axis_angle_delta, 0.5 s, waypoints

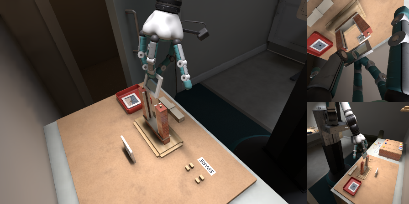R 638 -75 264, 36 15 -92, 90 20 39, 3, tips 0 -9 146, 100 -33 140, 6 8 146, -6 8 147, -100 -32 140. Camera 747 347 551, -16 -72 -67, -94 31 -11

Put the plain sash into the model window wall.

position: 0.0 -0.4 -1.3; rotation: -0.95 -0.09 -0.31 0.3; gripper: 0.0; thumb: 0.0 1.2 -0.7; index: 0.0 0.0 0.0; middle: -0.7 -0.9 -0.7; ring: 0.7 -0.9 -0.7; little: -0.1 0.0 0.0
